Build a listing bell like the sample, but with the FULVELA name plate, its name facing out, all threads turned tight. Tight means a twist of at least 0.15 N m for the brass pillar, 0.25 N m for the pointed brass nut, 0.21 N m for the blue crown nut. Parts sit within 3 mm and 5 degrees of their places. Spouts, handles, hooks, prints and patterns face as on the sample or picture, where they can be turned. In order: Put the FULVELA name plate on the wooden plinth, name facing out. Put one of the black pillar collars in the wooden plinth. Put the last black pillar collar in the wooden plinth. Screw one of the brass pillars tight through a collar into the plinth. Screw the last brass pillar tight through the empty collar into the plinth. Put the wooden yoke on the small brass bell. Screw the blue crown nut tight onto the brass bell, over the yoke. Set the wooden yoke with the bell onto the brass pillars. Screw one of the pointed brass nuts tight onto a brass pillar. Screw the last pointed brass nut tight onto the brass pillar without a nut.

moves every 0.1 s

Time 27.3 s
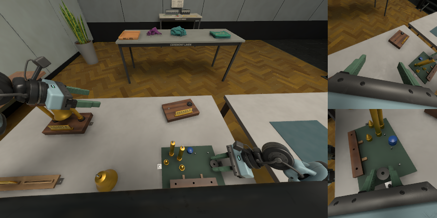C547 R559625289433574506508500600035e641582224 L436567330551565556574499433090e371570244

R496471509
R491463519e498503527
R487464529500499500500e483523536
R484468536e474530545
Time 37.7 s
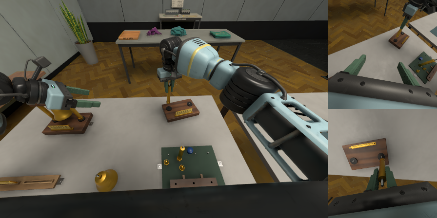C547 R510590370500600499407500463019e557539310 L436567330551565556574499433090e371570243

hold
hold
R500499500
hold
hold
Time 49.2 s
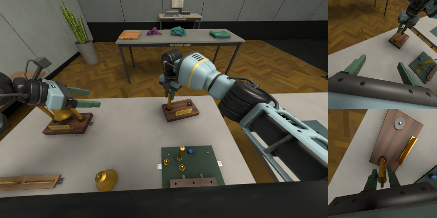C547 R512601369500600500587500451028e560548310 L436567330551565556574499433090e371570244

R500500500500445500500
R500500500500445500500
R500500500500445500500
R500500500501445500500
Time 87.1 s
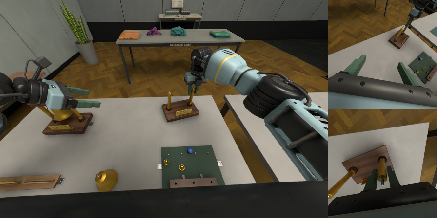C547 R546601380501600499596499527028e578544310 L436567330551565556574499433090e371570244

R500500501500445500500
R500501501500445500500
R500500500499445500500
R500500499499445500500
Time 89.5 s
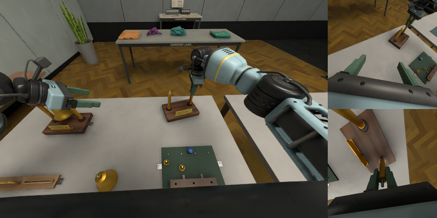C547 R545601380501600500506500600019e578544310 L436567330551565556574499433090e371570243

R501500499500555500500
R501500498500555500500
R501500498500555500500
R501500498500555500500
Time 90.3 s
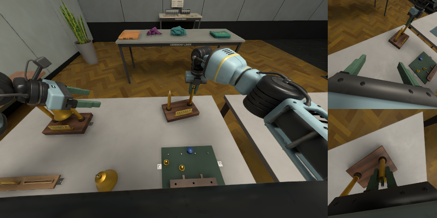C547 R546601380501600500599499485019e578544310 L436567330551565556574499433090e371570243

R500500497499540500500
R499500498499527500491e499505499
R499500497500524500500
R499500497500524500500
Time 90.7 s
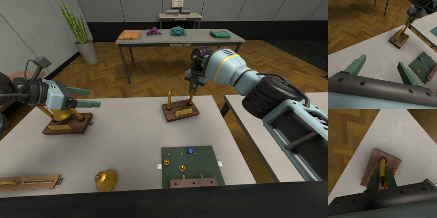C547 R546601380501600499582499443019e578545310 L436567330551565556574499433090e371570243

R499500498500519500500
R499500498500513500500
R499500498500511500500
R499500498500510500500
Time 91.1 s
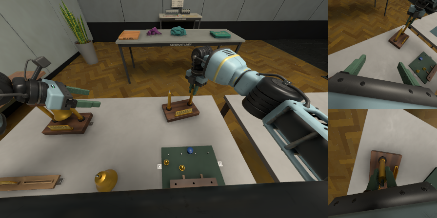C547 R546601380501600499562499421018e578546310 L436567330551565556574499433090e371570243

R499500498500510500500
R499500498500510500500
R499500498500510500500
R498500498500510500500
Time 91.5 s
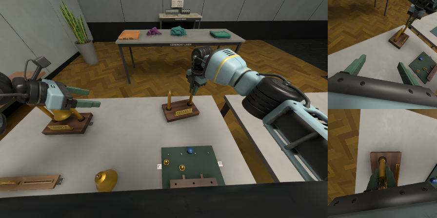C547 R546601380501600499548499413018e578546310 L436567330551565556574499433090e371570243

R498500498500510500500
R498500498500510500500
R498500498500509500500
R498500498500509500500
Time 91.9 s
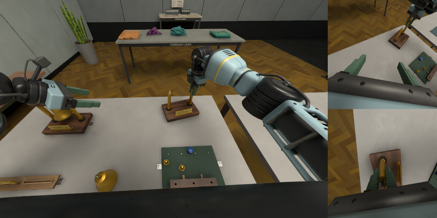C547 R546601380500600499534499406018e578546310 L436567330551565556574499433090e371570243

R498500498500510500500
R498500498500510500500
R498500498500510500500
R498500498500510500500
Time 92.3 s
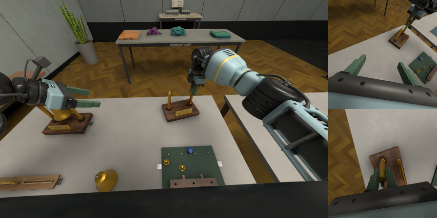C547 R546601380500600499519499402018e578546310 L436567330551565556574499433090e371570243

R498500499500510500500
R498500499500510500500
R498500499500509500500
R498500499500509500500
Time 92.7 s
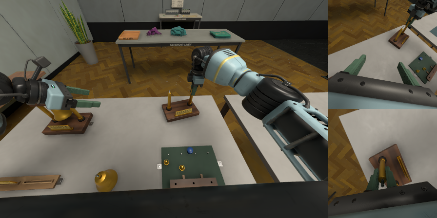C547 R546601380500600499503499400018e578546310 L436567330551565556574499433090e371570244

R498500499500510500500
R498500499500510500500
R498500499500510500500
R498500499500510500500
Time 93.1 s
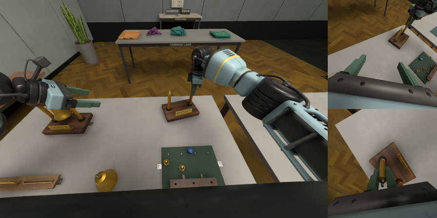C547 R546601380500600499487500401018e578546310 L436567330551565556574499433090e371570244

R498500499500510500500
R498500499500510500500
R498500499500508500500
R500500500500497500500
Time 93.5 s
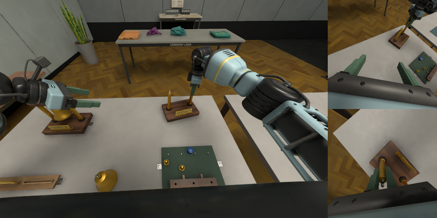C547 R546601380500600499474500403018e578546310 L436567330551565556574499433090e371570243

hold
hold
hold
hold
R500500500500503500500
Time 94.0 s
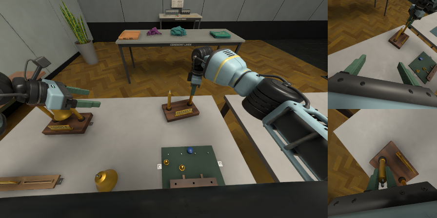C547 R546601380500600499478500403018e578546310 L436567330551565556574499433090e371570244

R500500500500507500500
R500500500500506500500
hold
hold
R500500500500502500512
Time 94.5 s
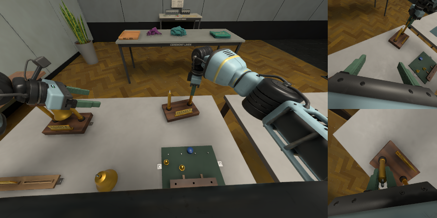C547 R546601380500600500473500404018e578546310 L436567330551565556574499433090e371570244

hold
hold
hold
hold
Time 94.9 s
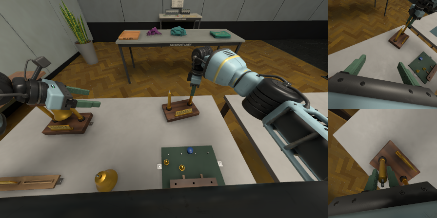C547 R546601380501600499472500404030e578546310 L436567330551565556574499433090e371570244

hold
R500496500
R500489500
R500478500
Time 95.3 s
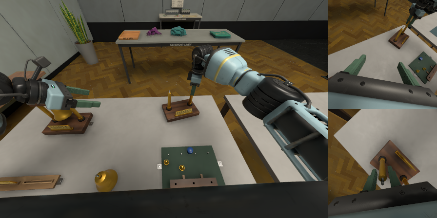C547 R546599380500600500471500404030e578545310 L436567330551565556574499433090e371570244

R500466499
R501459492
R502458480
R505470469
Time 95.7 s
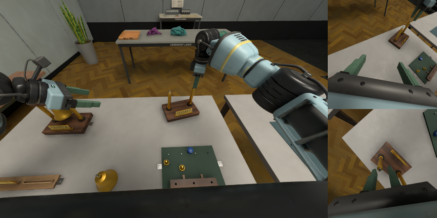C547 R546583376500600500471500404030e584539310 L436567330551565556574499433090e371570244

R506489463
R505506467
R502513480
R500513492
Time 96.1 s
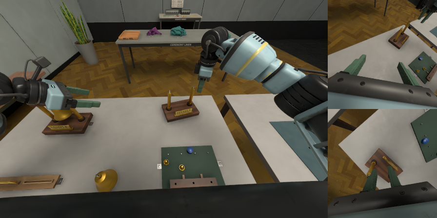C547 R548582363500600500471500404030e597542306 L436567330551565556574499433090e371570244

R500507498
hold
hold
B499500501
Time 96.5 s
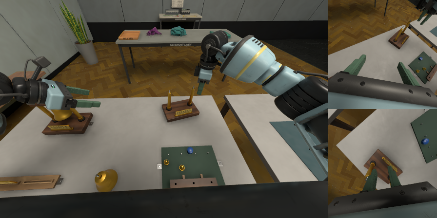C547 R549583363500600500471500404030e598543306 L436567330551565556574499433090e371570244

B492501510
B480502526
B466503544
B455503556
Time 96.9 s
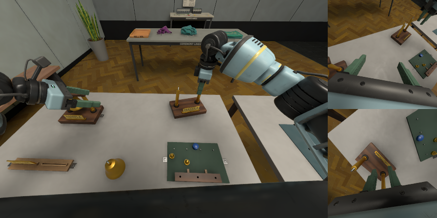C547 R548584362500600499471499404030e600543306 L436567330551565556574499433090e372569248

B450503562
B450503562
B457502555
B467502543
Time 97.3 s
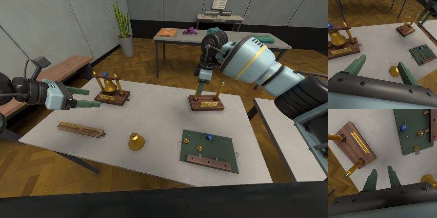C547 R549583363500600500471500404030e600543307 L436567330551565556574499433090e372570249

B481501526
R501502503
hold
hold
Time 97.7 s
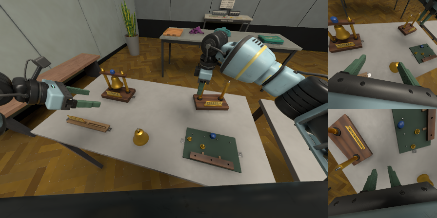C547 R549583363500600500471500404030e598543306 L436567330551565556574499433090e371570243

hold
hold
hold
hold
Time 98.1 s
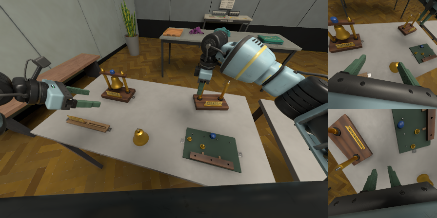C547 R548583363500600499471500404030e598543306 L436567330551565556574499433090e371570244

hold
hold
hold
R501502496500495501518 L502506497501501499500
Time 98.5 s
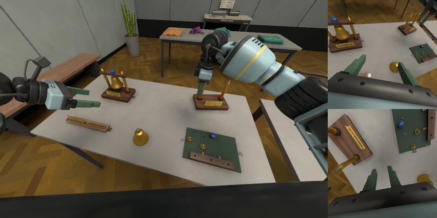C547 R548583362500600499472500404030e598543306 L436567330551565556574499433090e371570244

R502504491501488503500 L505515493501503498500
R504508484503479505500 L509526487502505497500
R505510478504472507500 L512534482503507496500
R506513472505465508500 L515543478504508496500
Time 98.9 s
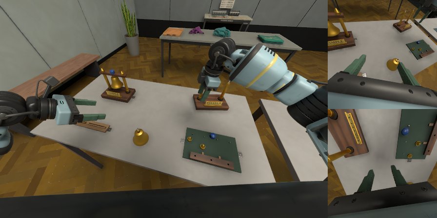C547 R550587355491600502507503400048e607546302 L441580324559560553568498427090e370573235

R507513469507460509500 L516549476505509495500
R508514467509459509500 L517551475505510494500
R507514467511459508500 L517550476504509494500
R507515467513459508500 L515546478504508495500
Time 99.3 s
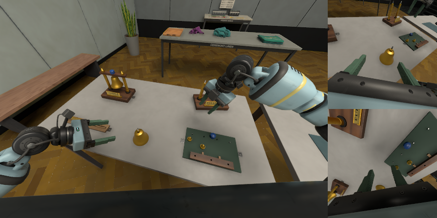C547 R554593340475597506562521424048e624553290 L448602313571551548557499418090e373582220

R507514468514460508500 L512540480504507496500
R507514468515460507500 L509529485503505497500
R507514468517460506500 L506519490502503498500
R508514468519462506500e527496460 L503509496501502499500
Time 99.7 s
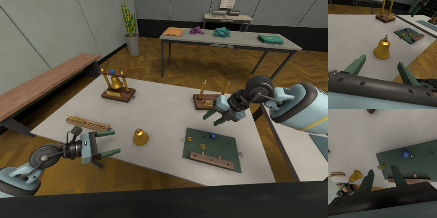C547 R557599326460591509589542479048e637555274 L452613307576546546551500414090e378588212

R508514467521463506500e525492458
R507514467523463505500e522490458
R507513468524463505500
R507513469524466504500
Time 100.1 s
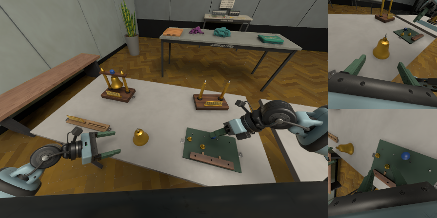C547 R561605312445583513578545542048e647551256 L452613307577546545551500414090e378588212

R507512470524468504500 L500500500
R506512472524471503500
R505512475524474503500
R504513476523476502500
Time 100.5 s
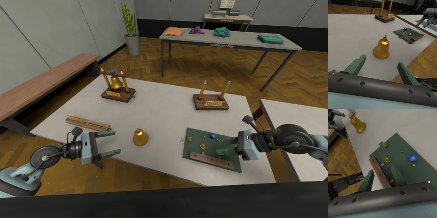C547 R564610300434574516550526583048e652544242 L452613307577546545551500414090e378588212

R503514477522477502500
R501514480521480502500
R499513487516486501500
R497511492509491500500
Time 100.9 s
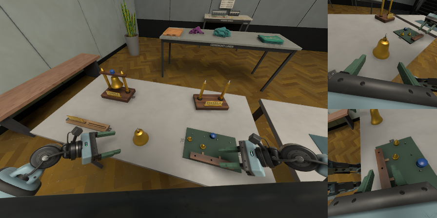C547 R564616292428567518526503596048e653540237 L452613307577546545551500414090e378588212

R497507497504495500500
hold
hold
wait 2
R496505501
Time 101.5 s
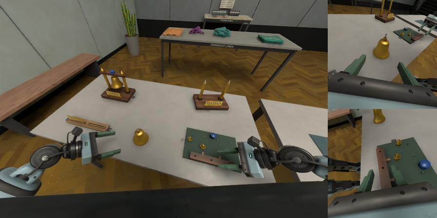C547 R563617292428567517524501597048e653541238 L452613307577546545551500414090e378588212

R492511502
R489515502
R489515502
R490514503
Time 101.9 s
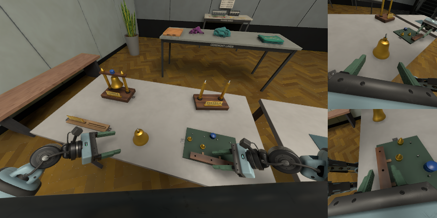C547 R560622292428567517523501597048e652547242 L452613307577546545551500414090e378588212

R491511503
R495506501
R499502500
hold
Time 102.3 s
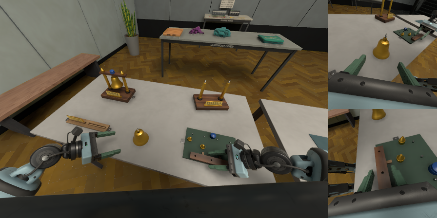C547 R557626293428567517523501597048e651551244 L452613307577546545551500414090e378588212

R500500500500500500477
hold
hold
hold
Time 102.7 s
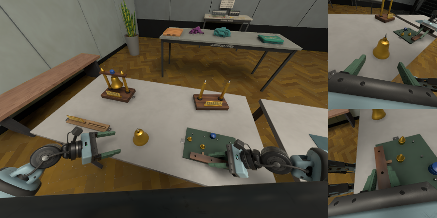C547 R557626293428567517523501597030e651551244 L452613307577546545551500414090e378588212

hold
hold
R500491500500500500495
R498480501
R489469508500502500500
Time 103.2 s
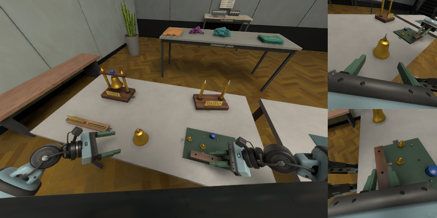C547 R556620293428567517524501597030e651549243 L452613307577546545551500414090e378588212

R477462517500503500500
R466463525500504500500
R458467531500506500500e484524541
R453471534500507500500
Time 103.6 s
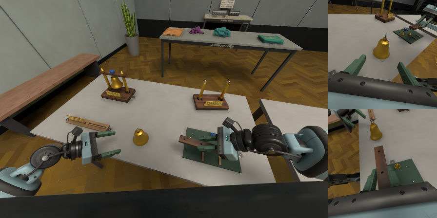C547 R540605305429567522531500595030e647555254 L452613307577546545551500414090e378588212

R451475533500507500500
R447479527500508500500
R443482521500508500500
R440488511500508500500e445527549
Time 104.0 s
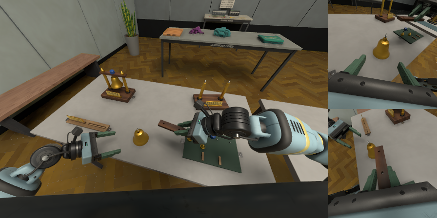C547 R516596315433568530541500591030e630569277 L452613307577546545551500414090e378588212

R438494502500508501500e440525543
R437498494500507501500
R438502490500506501500
R442506492501506500500
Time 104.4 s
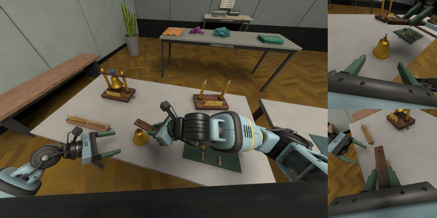C547 R488596312436567537550501587030e601580293 L452613307577546545551500414090e378588212

R448510495500505500500
R463512499500503501500e462510505
R479512502
R492507502
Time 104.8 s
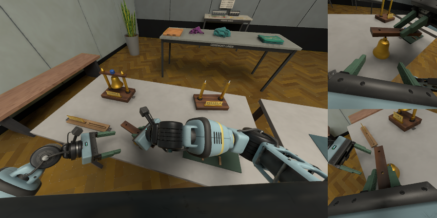C547 R474601312437567540554501584030e583585295 L452613307577546545551500414090e378588212

R497502500500500500500
R500501500
hold
hold
hold
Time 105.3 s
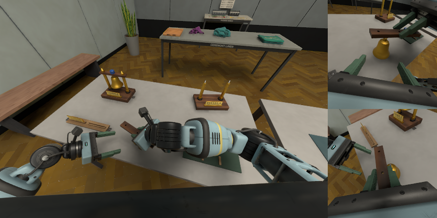C547 R474601312437567540554500584030e583586295 L452613307577546545551500414090e378588212

R499500507
R497502514
R495503519
R495504521
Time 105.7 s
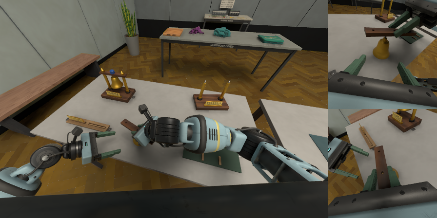C547 R473602317437567540554500584030e582585296 L452613307577546545551500414090e378588212

R496505516
R498506508
R499504503
hold
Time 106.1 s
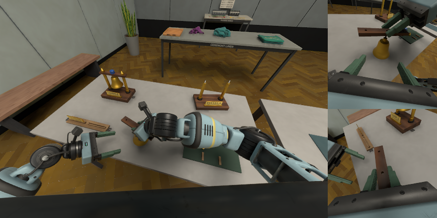C547 R472604322437567540554500584030e581585296 L452613307577546545551500414090e378588212

R500500500
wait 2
R500502500
R500504500
R500506500
R500500500
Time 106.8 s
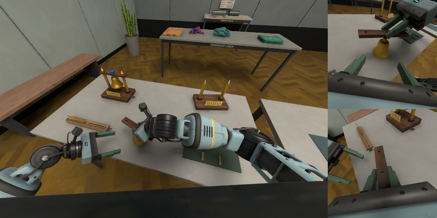C547 R472606322437567540554500584030e581585295 L452613307577546545551500414090e378588212

hold
hold
hold
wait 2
R500495500
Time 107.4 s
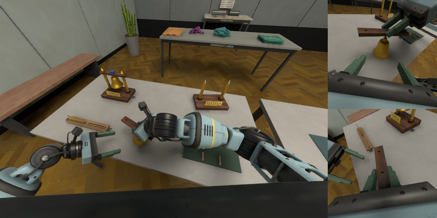C547 R472604322437567540554500584030e581585296 L452613307577546545551500414090e378588212

R500490498
R503492488
R505498479
R506501479
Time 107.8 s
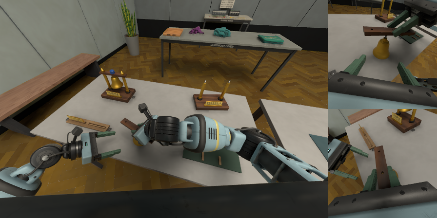C547 R473602316437567540554500584030e582585295 L452613307577546545551500414090e378588212

R504501484
R502501491
R501501497
hold
hold
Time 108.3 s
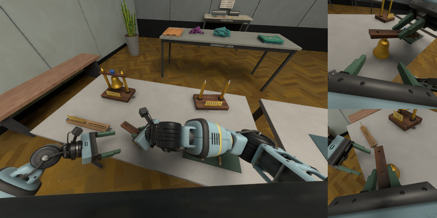C547 R474602312437567540554500584030e583587294 L452613307577546545551500414090e378588212

hold
R498500506
R496501512
R495501517
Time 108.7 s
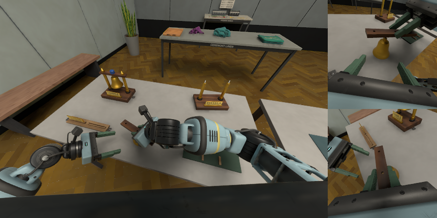C547 R473602316437567540554500584030e582586295 L452613307577546545551500414090e378588212

R495502519
R496504515
R498505509
hold
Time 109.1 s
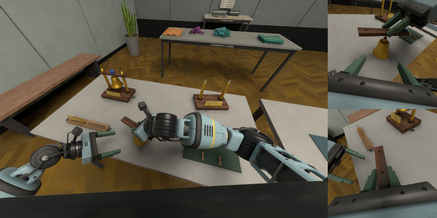C547 R471604321437567540554500584030e581585295 L452613307577546545551500414090e378588212

hold
hold
R500501500
R500503500
R500505500
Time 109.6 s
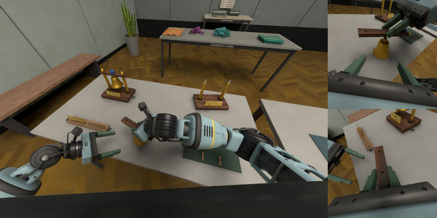C547 R471605321437567540554500584030e581586295 L452613307577546545551500414090e378588212

R500505500
R500505500
R500505500e502499501
R500505500
